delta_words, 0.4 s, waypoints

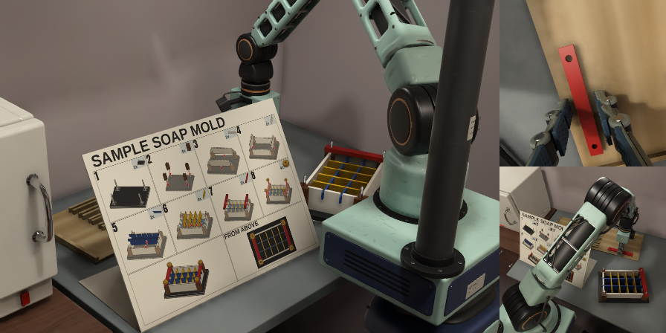R 30 765 1592, 0 100 -1, -74 0 67, 32. Base. Camera 796, 1 43 90, 100 -3 0

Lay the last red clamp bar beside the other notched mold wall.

R right 0 close 24 B499501500
